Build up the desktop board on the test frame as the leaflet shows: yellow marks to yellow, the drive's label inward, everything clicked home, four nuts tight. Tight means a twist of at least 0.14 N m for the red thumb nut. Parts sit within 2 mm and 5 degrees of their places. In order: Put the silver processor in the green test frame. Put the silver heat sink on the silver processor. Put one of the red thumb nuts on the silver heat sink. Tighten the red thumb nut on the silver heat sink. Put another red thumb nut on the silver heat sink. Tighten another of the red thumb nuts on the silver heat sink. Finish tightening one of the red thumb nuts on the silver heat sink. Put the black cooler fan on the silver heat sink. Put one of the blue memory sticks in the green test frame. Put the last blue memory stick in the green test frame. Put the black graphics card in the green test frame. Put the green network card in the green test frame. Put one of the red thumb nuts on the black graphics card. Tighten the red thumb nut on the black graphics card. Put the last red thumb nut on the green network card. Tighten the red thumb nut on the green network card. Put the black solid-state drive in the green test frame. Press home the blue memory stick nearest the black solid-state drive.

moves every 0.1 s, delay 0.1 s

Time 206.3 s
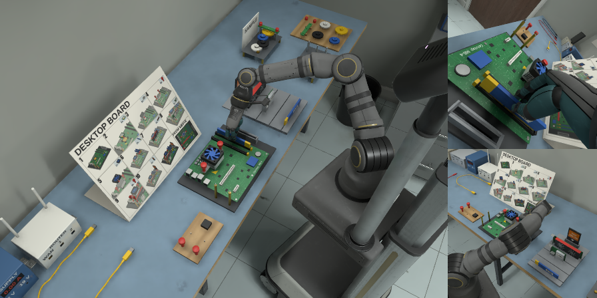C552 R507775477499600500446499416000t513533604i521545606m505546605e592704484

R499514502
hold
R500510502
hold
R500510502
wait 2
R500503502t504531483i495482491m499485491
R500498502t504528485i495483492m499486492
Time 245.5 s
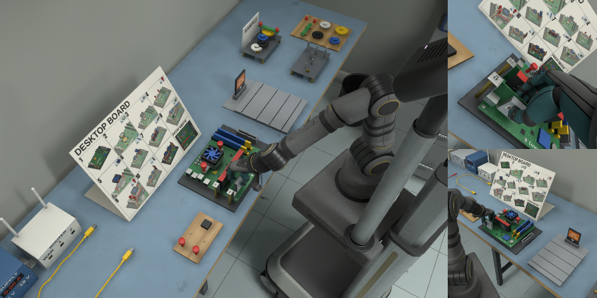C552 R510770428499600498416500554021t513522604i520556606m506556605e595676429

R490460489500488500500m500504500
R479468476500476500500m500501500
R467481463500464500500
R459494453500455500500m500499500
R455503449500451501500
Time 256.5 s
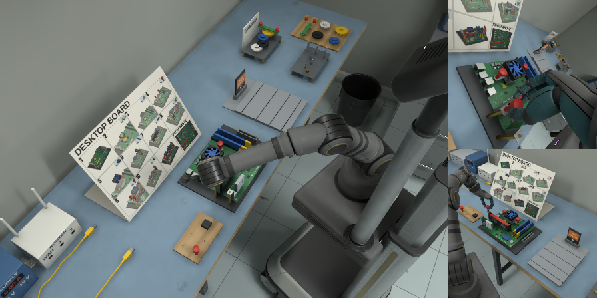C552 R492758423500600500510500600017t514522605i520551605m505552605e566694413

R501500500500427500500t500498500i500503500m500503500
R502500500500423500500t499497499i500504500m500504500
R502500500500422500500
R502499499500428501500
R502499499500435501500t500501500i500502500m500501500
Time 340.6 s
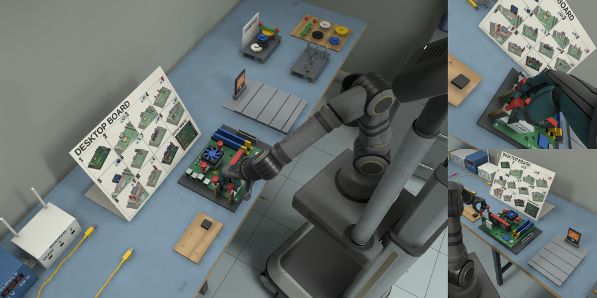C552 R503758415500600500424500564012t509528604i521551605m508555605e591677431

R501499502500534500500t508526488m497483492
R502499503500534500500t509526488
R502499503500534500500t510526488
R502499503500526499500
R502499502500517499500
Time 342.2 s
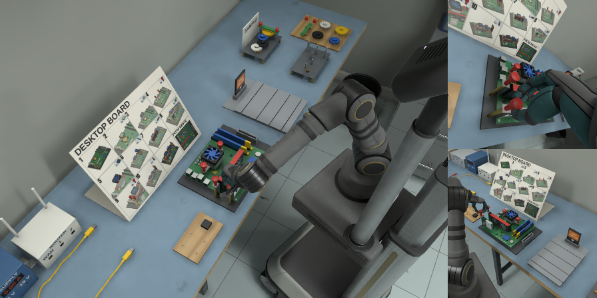C552 R503758415500600500456500590016t507525604i521553605m507556606e580681430

R501500500500439500500t503494500i499506500m499502500
R501500500499439500500t504495500
R501499501500452501500t504498500i499502500
Rt503500500m499499499
R499498502500486502500
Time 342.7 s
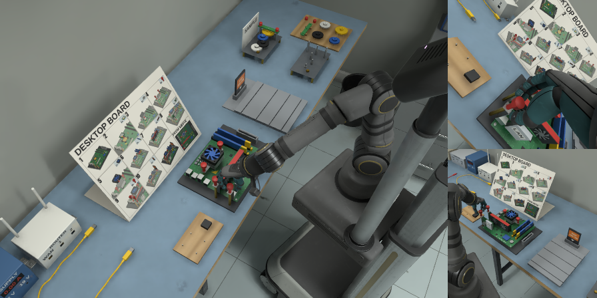C552 R504759415501600500406501535026t511520604i521559605m506559606e595676431

Rt501501500m499497499
R500499501t501504500i500496500m500495500
hold
Rt501504500i500496500m500496500
Rt500503500i500496500m500501500
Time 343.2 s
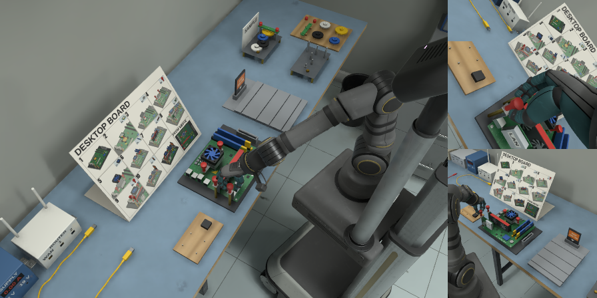C552 R504758415500600500403500523020t512523604i520556605m506555605e597676431

Rt500503500i500496500m500501500
Rt500501500i500501500
Rt501507498i499497499m500494498
Rt502518494i498491497m499489496
Rt503523490i498487495m499487494
R500500501500501500500t502517494i498490497m499490496
R500499501500508500500t502517493m500490496
R500499501500517500500
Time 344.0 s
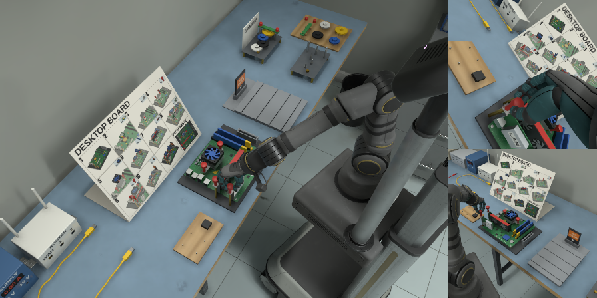C552 R504758415500600500403500523013t513527604i520553605m505554605e597676431

R500499501500525500500
R500499502500529500500
R501499502500531500500t504519493i499490497m499489496
R501499502500532500500t506522492i498489496m499487495
R501499502500532500500t507524490i498489496m499486494
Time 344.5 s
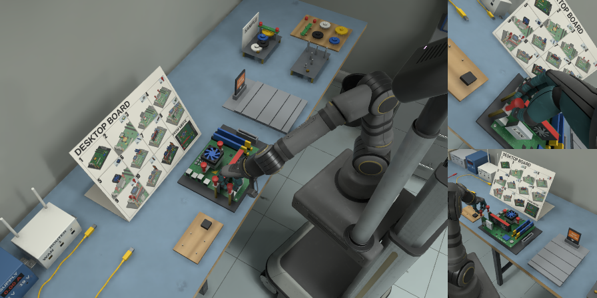C552 R503758415500600500413500550013t509527603i520552605m506554605e593677431

R501499503500532500500t509525489i497488495m499484493
R501499503500532500500
R502499503500532500500t511525489
R502499503500532500500
R503499503500532499500t514525489i497490496
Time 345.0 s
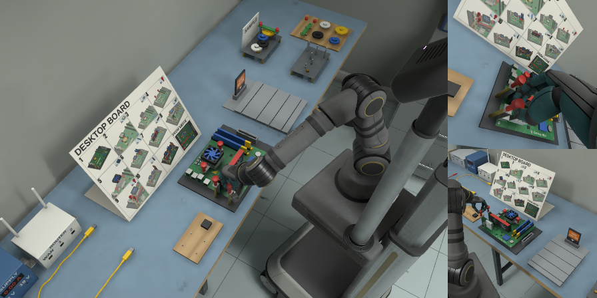C552 R503758415500600499441500581011t506528603i521549604m507555605e584679431

R503499503501525499500
R504499503501516499500t518525489m497483492
hold
Rt519525488
R501499501499502500500i496487495m501489495
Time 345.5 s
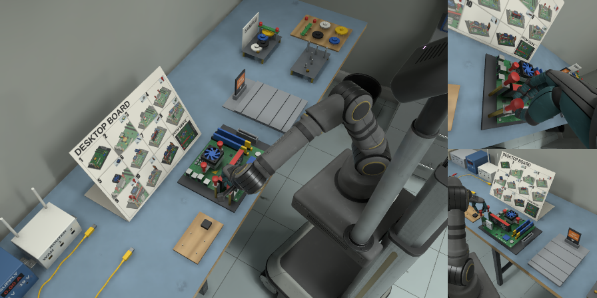C552 R503758415500600501467499594009t505529603i521551605m504551604e578682430

Ri496484494m502493497
Rt512521490i497484494m501497499
Rt505509497i499493498m500499499
R497499500500497500500t499500500i500499500m499500500
R497499500500483500500t499499500i500501500m499501500
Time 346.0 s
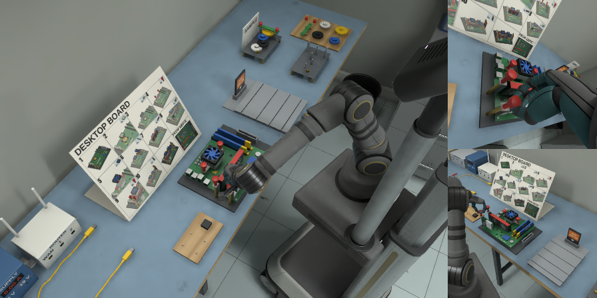C552 R504758416500600500468500595008t509529603i521554606m504546602e578682430

R497499500499465500500t500498500i500502500m499502500
R498499500499450500500t501498500i500502500m499503500
R498499500499442500500t501495500i500504500m500506501
R499499500500438500500t503494501i499503500m501508502
R501500500500439500500t504493501i499501500m502509502
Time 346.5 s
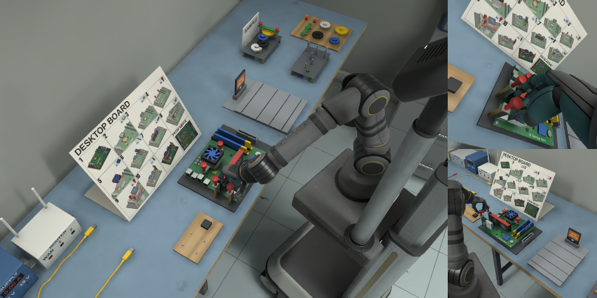C552 R504758415501600499426501568018t508525603i521558606m503552603e587678431

R501499501500452501500t504497501m502509502
R500498502500471502500m502505501
Rm501500500
Rt500502500i500497500
Rt500505500i500494500m500495500
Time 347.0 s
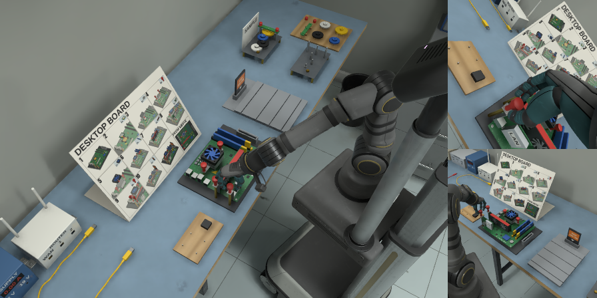C552 R504758415500600500403500524026t513520604i520558606m505560605e597676431

Ri500494499
Rt500504500i500493499m500496500
Rt500504500i500498500m500495500
Rt500499500m500495500
Rt500499500i499498500m501500500
Rt501509497i498493498m500497498
Rt502521493i498488496m500491496
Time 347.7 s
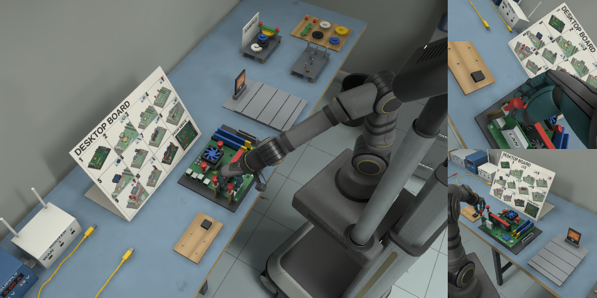C552 R503758415500600500403500523016t513525604i520553606m506554605e597676431

Rt503529487i497484493m499486493
Rt503527488m499487494
R501500501500507500500i497484494m499486494
R501499501500517500500
R500499501500525500500
R500499501500529500500
R500500502500531500500
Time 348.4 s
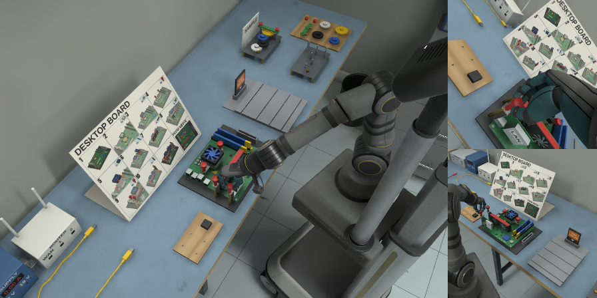C552 R504758415500600500406500535012t511528604i521552606m505554605e596676431

R501499502500532500500
R501499502500532500500
R501500503500532500500t510526489m499485493
R502499503500532500500
R502499503500533500500t513526488m498484492
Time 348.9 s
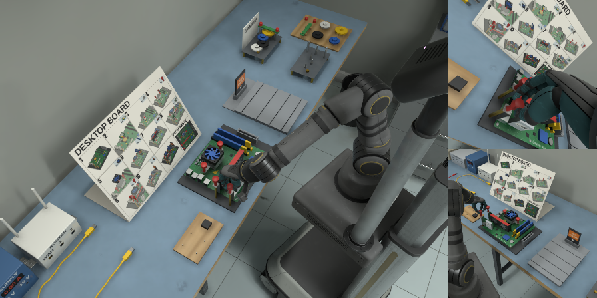C552 R503758415500600500428500570011t506528603i521549605m506555605e588678431

R502499503500533500500
R502499503501532500500t515526488
R503499503501525500500
Rt518525489
R503499503500508499500
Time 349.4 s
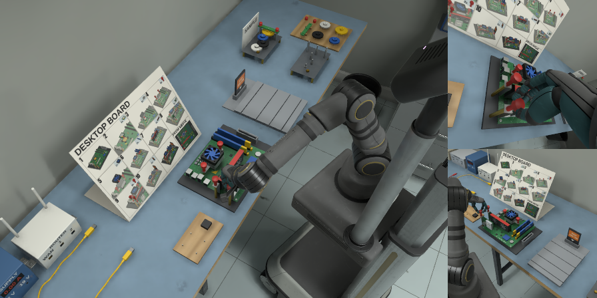C552 R503758415499600500461500592008t503530602i522547605m504554605e579682430

Rt521525488m501484492
hold
Rt522525488i495488494m500483492
Rt519522491i495489495m499485494
Rt509509498i498495498m499493498
R504499503500499499500t500500499i501500500m501500500
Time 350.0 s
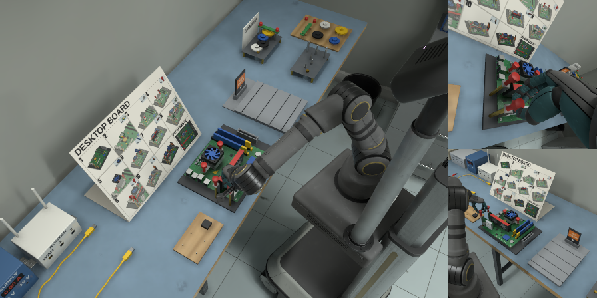C552 R503758415499600500467500594008t503530602i521548605m505555605e577683429

R504499503500487499500t500499500i501501500m501501500
R503499503500471500500t501498500i500502500m501502500
R502499503500458500500t501498500i499502499m500502499
R502499502500451500500t501495500i500504499m500504499
R501499501500448500500t505493501i499507500m500504500
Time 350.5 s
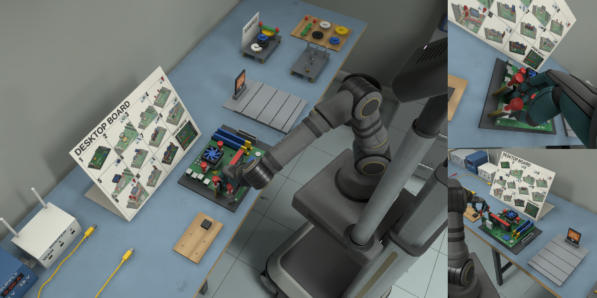C552 R503758415500600500442500581015t503527602i523552605m506557605e583680430

R501499501500447500500t507494502i498508501m500502501
R501499501500459500500t507496502i497506501m500499501
R500498501500474501500t505498501i498501500m500498500
hold
Rt502503500i499498500m500498500
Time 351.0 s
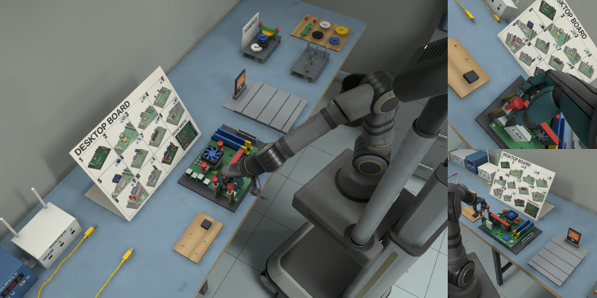C552 R504758415500600500408500538026t511520604i520559605m506559605e595676431

Rt501505500i500496500m500495500
Ri500496500m500495500
Rt501504500i500495500m500495500
Rt501503500i500495500m500499500
Rt500499500i500495500
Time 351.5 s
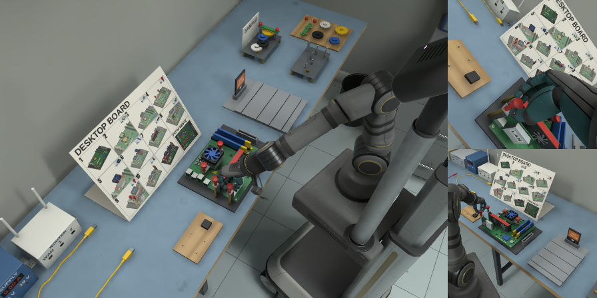C552 R503758415500600500407500536017t512525604i520554605m506555606e596676431

R501500501t501507498i499497499m500495498
Rt502517494i498493497m499490496
R501500501500501500500t502520492i498492496m499488495
R501500501500508500500t502519493
R500500501500518500500i499490497
R500499502500526500500t503520493i498489497m500488495
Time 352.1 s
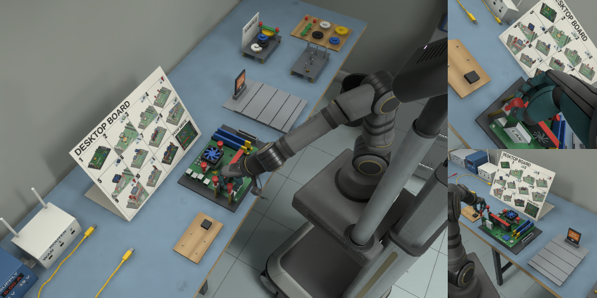C552 R504758415500600500408500540013t512527604i520553605m505554605e595676431

R500499502500530500500t503520492
R501499502500532500500t504521492
R501500502500533500500t506524490i498489496m499486494
R502500502500533500500t508526488i498488495m498484492
R502500502500533500500
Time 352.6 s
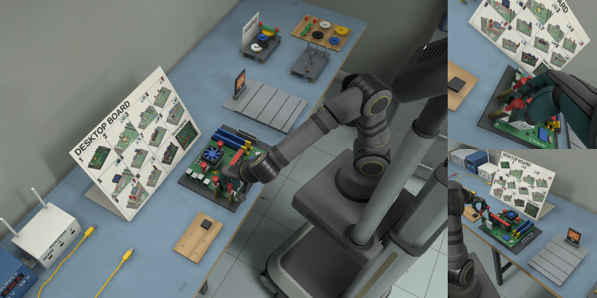C552 R503758415500600500431500572012t508528603i520551605m506554606e588678431

R502499502500533500500
R502499503500533500500t511525489e472513499
R502499503500526499500
Rt514524490m501484493
hold
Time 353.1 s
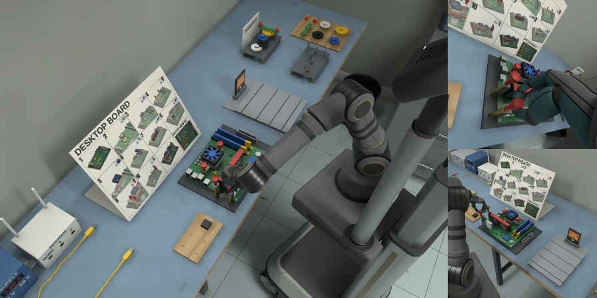C552 R503758415500600500464500593009t505529602i522550604m503552605e579682430

Rt515524489i496488495
R502499502500502500500
Rt516524489
hold
Rt514522491i496488495m500488494
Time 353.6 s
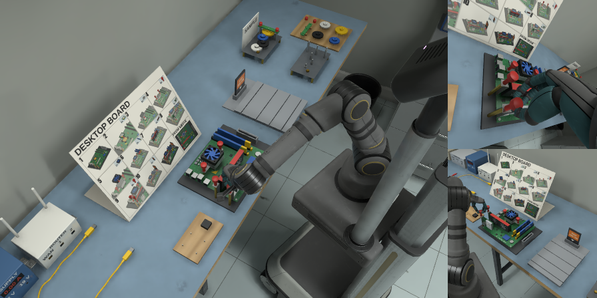C552 R504758415500600500468500595010t506529603i522551605m504552605e577683430

R500499501500500500500t506509497i498495498m500495498
R500499501500499500500t499500500i500499500m500501500
Rt499499500i500501500m500502500
R500499501499499500500t500499500i500501500m500502500
Rt501498500i500502500m500503500
Rt501495500i500504500m500505500
Rt505493501i499506500m500505500
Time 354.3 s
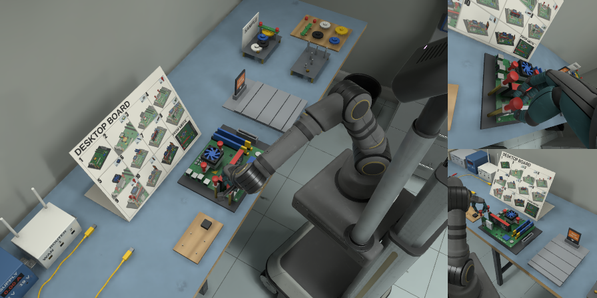C552 R504758415500600500467500594015t505527603i522554605m504554605e577683430

Rt506494501m501503500
R501499501i498502500
R501491501
R501481502t502502500m500499500
R501472512500498500500t502501500i499500500
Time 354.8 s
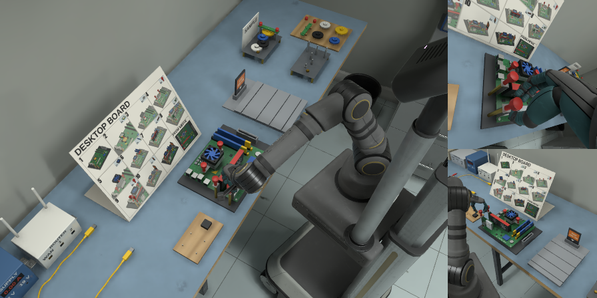C552 R504758415500600500467500594026t511520604i520559605m505558605e577683430

R503468527500496500500t502510499i499496500m500496499
R504474545500493500500t501502500i500497500m500497500
R505485560500491500500t501506499m500497499
R506495569500489500500t500497501i501500501m500500501
R506500573500489500500t500503500i500498500m500498500
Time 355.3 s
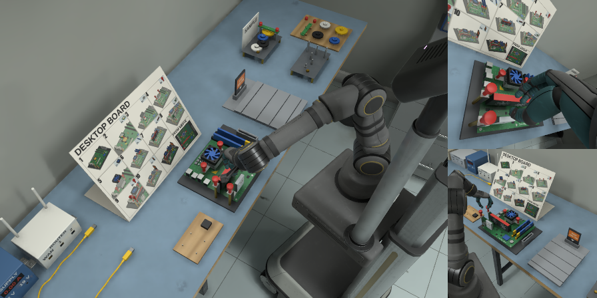C552 R504748426500600500461500592018t513525604i520556605m505555605e587678432

R507502575501489500500t501512496i499493498m500494498
R507503575501489500500t500499500i500499499m500501500
R507503575501488500500i500501500m500502501
R507503575500488500500
R507502575500488500500
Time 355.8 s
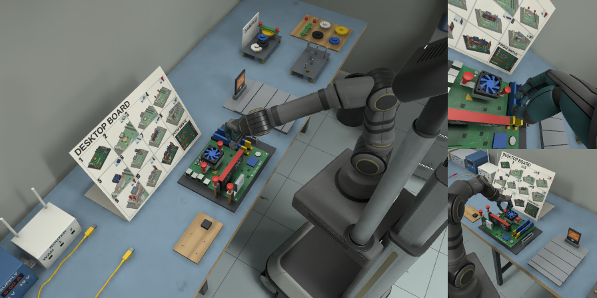C552 R507749454500600500448500585013t513528603i520553604m505554605e597676434

R507503575500489500500
R507503575500489501500
R507503575500489501500
R507503576501488501500
R506503576501488501500
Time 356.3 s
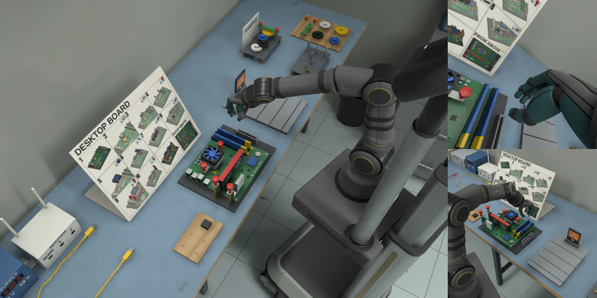C552 R509750482501600499435501576018t513524604i520555605m505555605e597676438

R506503576501488500500
R507503576501489500500
R507503576501489500500
R507503575501488501500
R507503575500488501500
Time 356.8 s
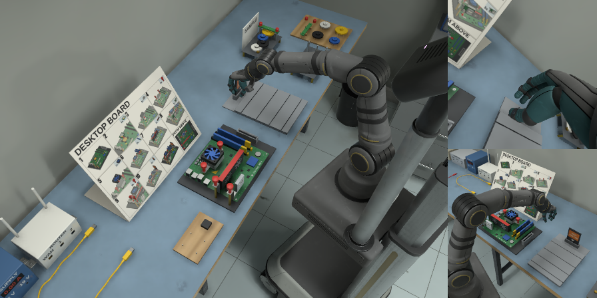C552 R511752511501600499424501565018t513524604i520555605m505555605e592680451

R507503574500488501500
R507503568500489501500
R506503558501491501500
R505502540501494501500
R503502523
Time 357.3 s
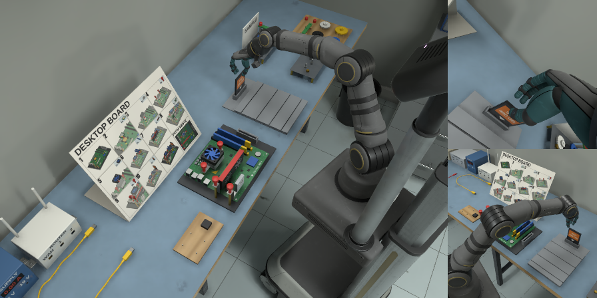C552 R514753538500600499415501553018t513524604i520555605m505555605e590691471

hold
hold
hold
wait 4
R500499499
hold
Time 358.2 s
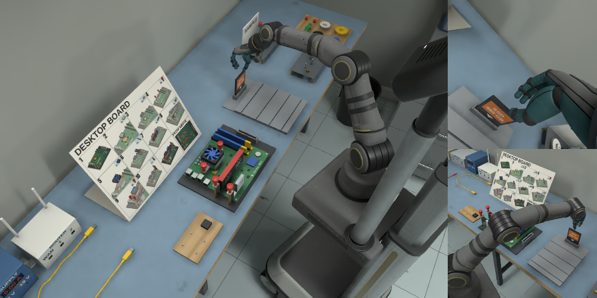C552 R514753544500600500414500551018t513524604i520555605m505555605e590694475

hold
hold
R500500500
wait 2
R500510500
R500519500
R500525500
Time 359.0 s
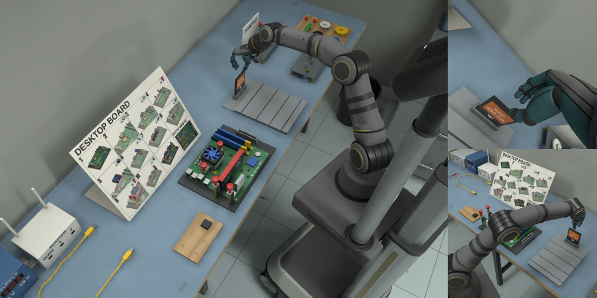C552 R514754543500600500414500551018t513524604i520555605m505555605e590694475

R500524500t500501501i500499501m500497500
R500520500t500504501i500497501m500495500
R500514500i500496500m500494499
R501509501t500506500i500494500m500494500
Rt500506500i500494500m500495500
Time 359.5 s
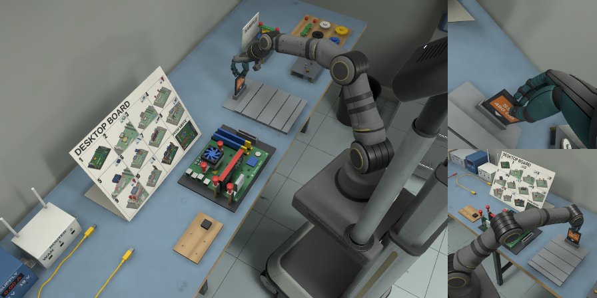C552 R514763543500600500414500551011t513527605i520552606m505550605e589696476

Rt500506500i500494500m500495500
R500500500i500493500
Rt500504499i500497499m500498499
Rt500510496i499496498m500496498
Rt501516493i498494496m500494496
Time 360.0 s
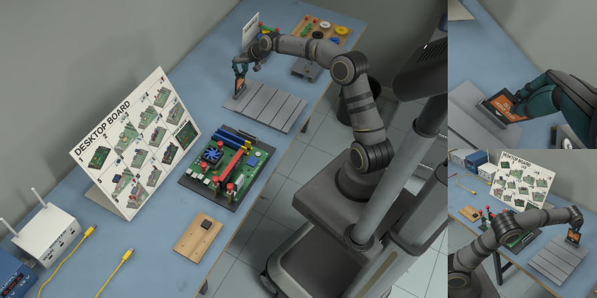C552 R514763543500600500414500551004t513530606i521546607m505546606e589696477

Rt502518492i498494496m499493496
R500498500t502519493i498492496m499492497
R500489500i498491496
R501477499500501500500t502517494
R501464493500506500500
